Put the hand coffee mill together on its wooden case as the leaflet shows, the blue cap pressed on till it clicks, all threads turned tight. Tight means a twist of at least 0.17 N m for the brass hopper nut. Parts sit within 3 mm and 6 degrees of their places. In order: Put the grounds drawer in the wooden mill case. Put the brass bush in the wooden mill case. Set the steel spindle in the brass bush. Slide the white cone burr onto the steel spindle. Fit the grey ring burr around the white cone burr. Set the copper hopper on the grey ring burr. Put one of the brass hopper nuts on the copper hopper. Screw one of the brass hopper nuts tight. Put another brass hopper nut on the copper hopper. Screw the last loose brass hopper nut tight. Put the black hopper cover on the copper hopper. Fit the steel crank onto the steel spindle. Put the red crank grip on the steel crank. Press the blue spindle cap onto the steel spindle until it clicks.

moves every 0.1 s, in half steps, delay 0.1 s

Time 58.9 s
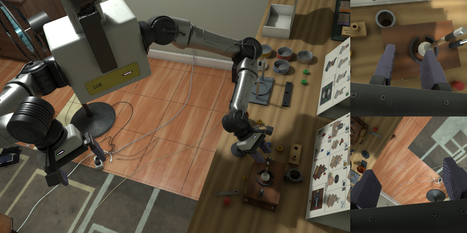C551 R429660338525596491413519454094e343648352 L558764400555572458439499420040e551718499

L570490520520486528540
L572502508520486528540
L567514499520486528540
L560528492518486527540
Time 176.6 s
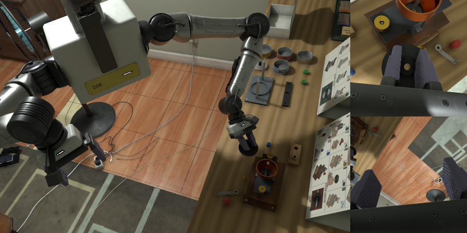C551 R429660338525596491413518454094e343648352 L543761406531565430409500459023e557696507

L508432453500534500500
L510436457498530502500
L508444465498524502500
L506460475498516500500
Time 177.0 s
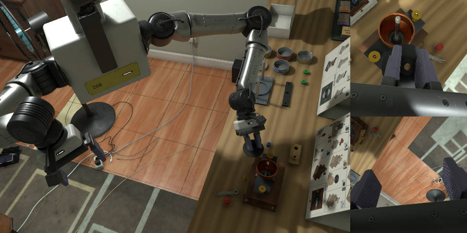C551 R429660338525596491413518454094e343648352 L545747397514564425402499481023e559691506

L505476485500508500500
L501490492
hold
hold
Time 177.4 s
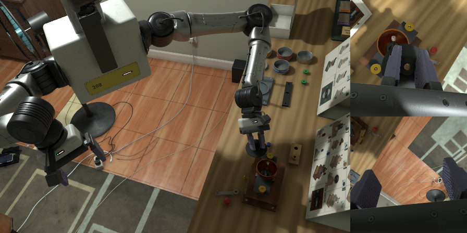C551 R429660338525596491413518454094e343648352 L546743394510564424401499486023e559689505

hold
hold
L508502491500500498500
L516502478
L527502462
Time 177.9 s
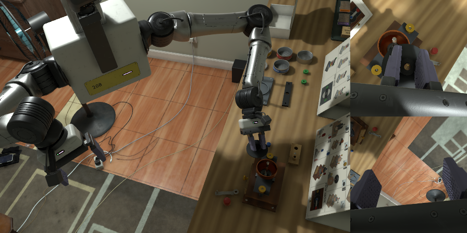C551 R429660338525596491413518454094e343648352 L548743392510564424401499486023e559690504

L533502453
L533504453500500498500e503504458
L527506462e502502464
L516508478e501500480
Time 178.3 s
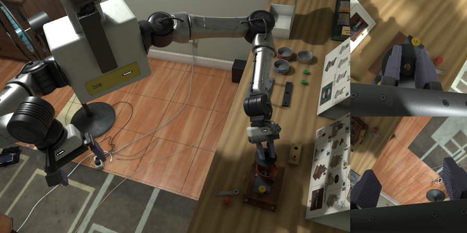C551 R429660338525596491413518454094e343648352 L554744383511565424401500486023e560691495

L507510493
L500508500
hold
hold
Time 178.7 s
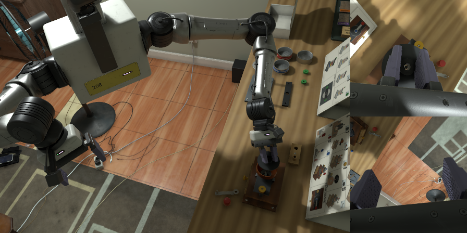C551 R429660338525596491413518454094e343648352 L555746382511565424401500486023e560692494

hold
L500502500
L500504502
L500508502
L500514500
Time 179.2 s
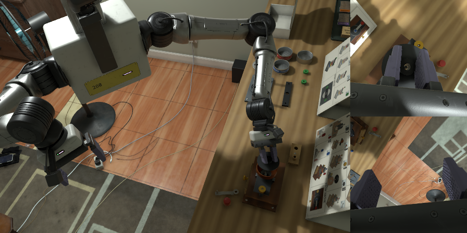C551 R429660338525596491413518454094e343648352 L555746382511565424401500486023e560692494

L500530500
L500546500
L502548502
L500538500
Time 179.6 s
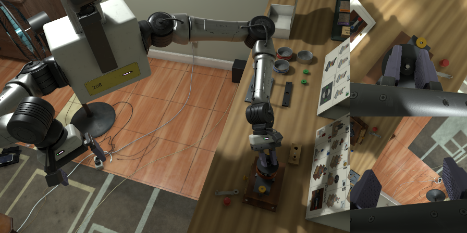C551 R429660338525596491413518454094e343648352 L555754382511565424401500486023e559696493

L502524500
L500516500
hold
L500502500
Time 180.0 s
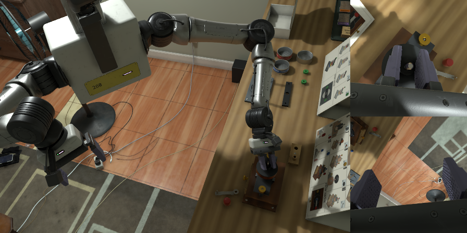C551 R429660338525596491413518454094e343648352 L555758382511564424401500486023e559697492

hold
hold
L500502500500500500510
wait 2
L500502500
hold
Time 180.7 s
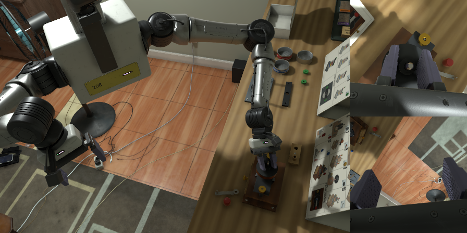C551 R429660338525596491413518454094e343648352 L555758382511564424401500486033e559697492

hold
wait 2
L498492514
L495482528
L488474545500498500500
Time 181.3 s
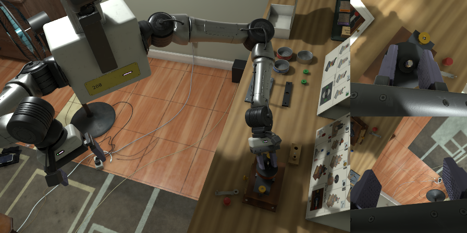C551 R429660338525596491413518454094e343648352 L554756385511564424401500486033e559696495

L475474552500496500517
L444490551496488499500
L422514539492480499500
L414544516490472498500
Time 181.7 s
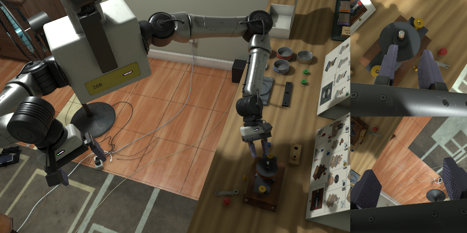C551 R429660338525596492413519454094e343648352 L544755395517563424402500478034e558696503

L424564493489468496500
L441580476489468496500
L455590466489466496500
L466594460490468496500
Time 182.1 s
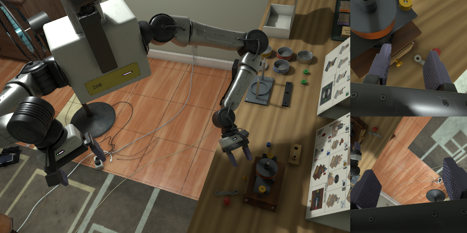C551 R429660338525596491413518454094e343648352 L531772390539555426412500453050e552716493

L471590458491470494500
L478576464493476495500
L481562470496482497500
L489544480498490498500
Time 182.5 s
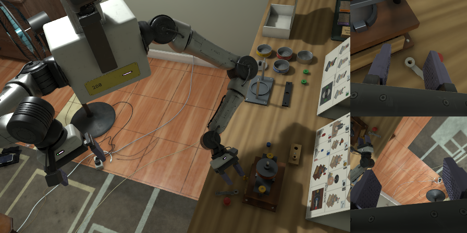C551 R429660338525596491413518454094e343648352 L526786383551551431419500441050e542733481

L494528489498494498500
L497512495
hold
hold
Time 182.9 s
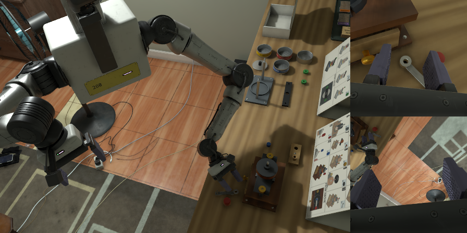C551 R429660338525596491413518454094e343648352 L525790382553550432421500439050e539736479

hold
L505512495500500500493
L508524489500500500485
L511534486
L511536486
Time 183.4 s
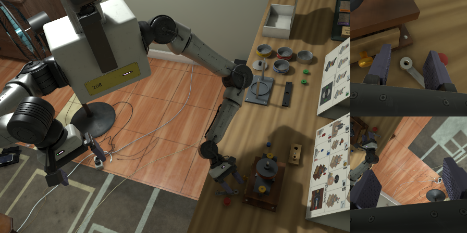C551 R429660338525596491413518454094e343648352 L527794380553550432421500439047e537738478

L510530490
L505520495
L500510498
L500504500
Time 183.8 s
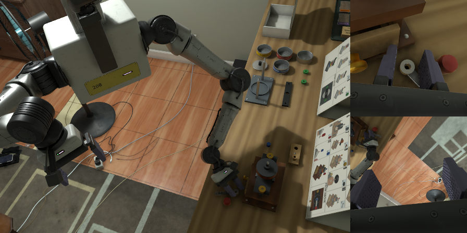C551 R429660338525596491413518454094e343648352 L528799378553550432421500439035e535739476

hold
L502498500500500500465
hold
hold
hold
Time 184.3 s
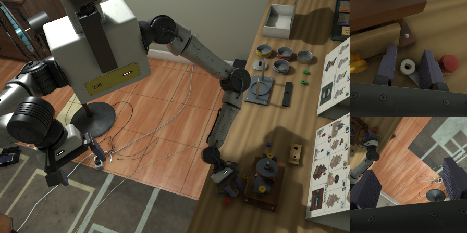C551 R429660338525596491413518454094e343648352 L528798378553550432421500439028e536739476

hold
hold
hold
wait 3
L500486500
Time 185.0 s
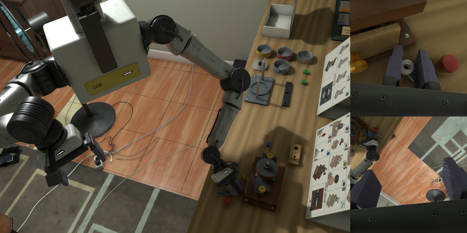C551 R429660338525596491413518454094e343648352 L528798378553550432421500439021e536739476

L500468498500498500500e514484498
L509440497500484500500e514480490
L514418498500466500500
L520402499500450500500
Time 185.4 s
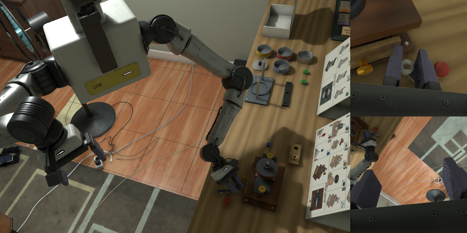C551 R429660338525596491413519454094e343648352 L530787378561550438428500430021e538736475

L522398502500440500500
L524396500500434500500
L528400501500430500500
L537404496500428500500
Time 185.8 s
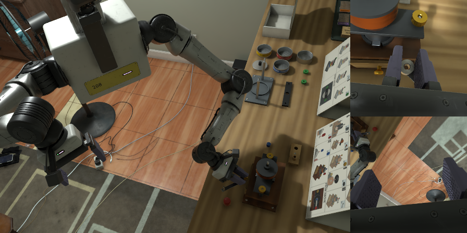C551 R429660338525596491413518454094e343648352 L535767379581550470466500406021e535736465

L546412494500432498500
L544426489500444498500e451522445
L541446489500458500500e415562463
L535466496500464500500e405566465
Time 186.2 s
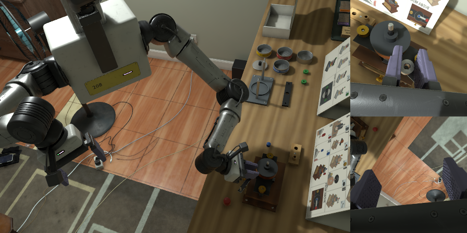C551 R429660338525596491413518454094e343648352 L544751377586550504505500400021e525740453

L537470496500468498500e424536458
L546468492500470498500e450506451
L544472489500474498500e469490454
L530480491500482498500e482488464
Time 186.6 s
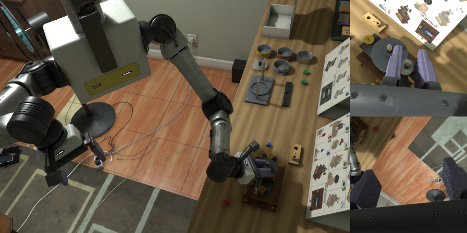C551 R429660338525596491413518454094e343648352 L553745375583550524528500404021e514743444

L515490495500490500500e489492480
Le495498491
hold
L500500500
